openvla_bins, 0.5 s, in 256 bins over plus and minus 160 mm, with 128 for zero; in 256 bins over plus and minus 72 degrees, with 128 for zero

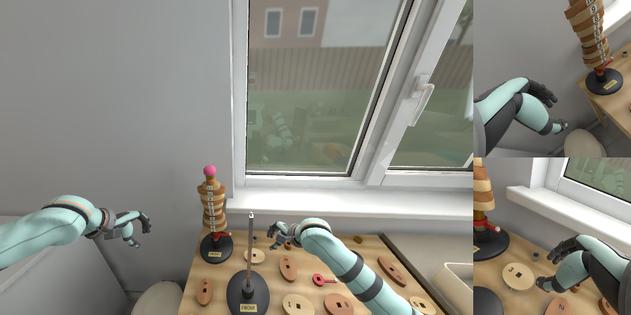R 124 302 569, -43 81 40, 4 -43 90, 35, tips 13 16 104, 18 63 105, 3 65 105. L -276 230 459, 21 89 41, -4 43 -90, 34, tips 13 -16 104, 18 -63 105, 4 -63 105. Base. Head 3 18. Camera 629, -1 -90 -43

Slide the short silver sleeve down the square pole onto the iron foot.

94 150 197 128 125 134 132 128 128 128 128 128 128 128 128 128 128 128 128 128 128 128 107 128 128 128 128 128 128 128 128 128 128 128 128 128 128
